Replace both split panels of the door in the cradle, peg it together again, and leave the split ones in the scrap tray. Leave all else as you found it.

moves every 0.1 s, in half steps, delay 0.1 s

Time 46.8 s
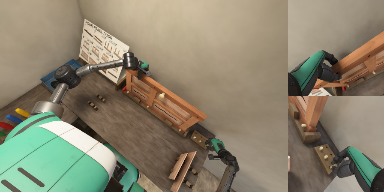C560 R638723286501600506510494599003t515537624i524553625m506556625r490543556l478541551e576655207 L516658376501600500440501420026t512476627i523435624m506435623r490460561l479460555e420639351

R498512501
R500510500
R500506500
hold
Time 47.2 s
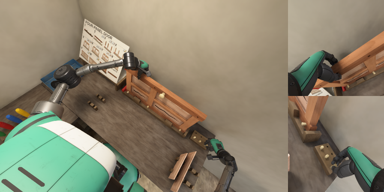C560 R638725286501600507511493599003t515537624i524553625m506556625r490543556l478541551e576656208 L516658376501600500440501420026t512476627i523435624m506435623r490460561l479460555e421639351

hold
R499506498
R499512498
R500514500
R500512500
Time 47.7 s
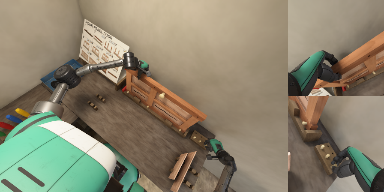C560 R638726286501600507510493599003t515537624i524553625m506556625r490543556l478541551e575657208 L516658376501600500440501420026t512476627i523435624m506435623r490460561l479460555e421639351

R500508500
hold
hold
Rt500510497i499497499m500493497
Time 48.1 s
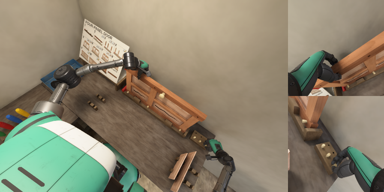C560 R638728286501600507510493599003t515537623i524553625m506556625r490543556l478541551e575657209 L516658376501600500440501420026t512476627i523435624m506435623r490460561l479460555e421639351

R500498500t500504499i500499500m500497499
R500496500t500499500i500501500m500501500
Rt500499500i500501500m500501500
R499496498t500498500i500502500m500502500
R499496498t500498500i500503500m500502500
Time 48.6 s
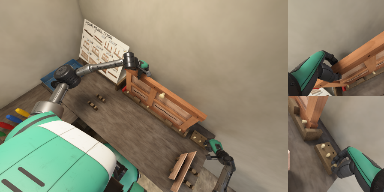C560 R638728286501600507510493599007t515535624i524554625m506558626r490543556l478541551e575657209 L516658376501600500440501420026t512476627i523435624m506435623r490460561l479460555e421639351

R500496500t500494500i500508500m500506500r500499501l500499501
R500494500t500489500i500514500m500511499r500499502l501497503
R499478498t500484500i500518500m500515499r500498506l500499504
R497458499t500484500i500517500m500515500r500499504l500499504
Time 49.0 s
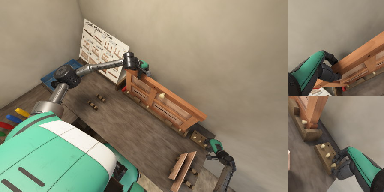C560 R638727286501600506510493599025t515527624i524565625m506567625r490542557l479539552e575657208 L516658376501600500440501420026t512476627i523435624m506435623r490460561l479460555e420639351

R490430507500504500500t500491500l500501504
R481410519500508500500t500496500r500498503l501500504
R472398524502510499500r500498503l501500504e507452462
R467394527502512499500r500499503e505452466
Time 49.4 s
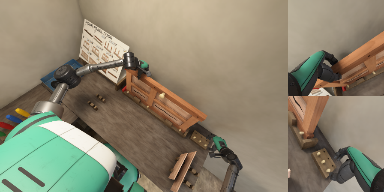C560 R636711288502600506514493599050t515515624i524579625m506579625r490540562l479540558e576651202 L516658376501600500440501420026t512476627i523435624m506435623r490460561l479460555e421639351

R461394525500514500500i499500500r500500502
R455396522500512500500
R448398514500512500500r500501501
R445400507500512500500r500501501
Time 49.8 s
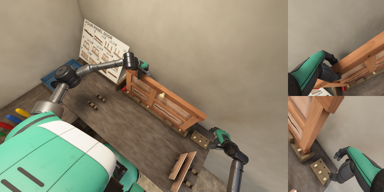C560 R627689293504600506523493597050t515514624i523579625m506579625r490539565l479539560e577642196 L516658376501600500440501420026t512476627i523435624m506435623r490460561l479460555e420639351

R438402499498510501500
R433406493498508501500
R425414483498506501500
R420422477496506502500
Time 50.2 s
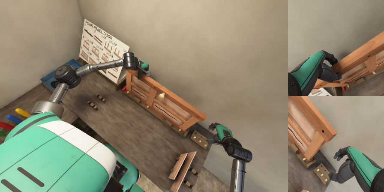C560 R614669292505600505530494595050t515514624i523579625m506579625r490540566l479539560e575637189 L516658376501600500440501420026t512476627i523435624m506435623r490460561l479460555e420639351

R417426481495506503500
R413430494495508503500
R417438523495512503500
R424446554497516504500e523494565
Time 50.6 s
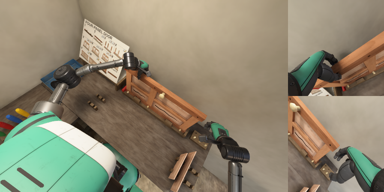C560 R597654289505600502536496593050t515514624i523579625m506579625r490540566l479539560e574633185 L516658375501600500440501420026t512476627i523435624m506435623r490460561l479460555e420639351

R437458581498516505500
R450468597498518505500
R460478607498518505500
R468484610500518504500
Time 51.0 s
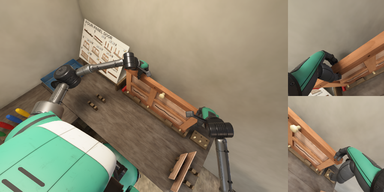C560 R584646306503600500548499588050t515514624i523579625m506579625r490540566l479539560e579632203 L516658376501600500440501420026t512476627i523435624m506435623r490460561l479460555e421639351

R477494605500518504500
R482502593501516502500
R490520562501510502500e490496553
R495530530
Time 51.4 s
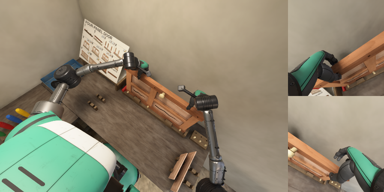C560 R579645327500600499558501581050t515514624i523579625m506579625r490540566l479539560e578631227 L516658376501600500440501420026t512476627i523435624m506435623r490460561l479460555e421639351

R501522506502502499500
hold
hold
hold
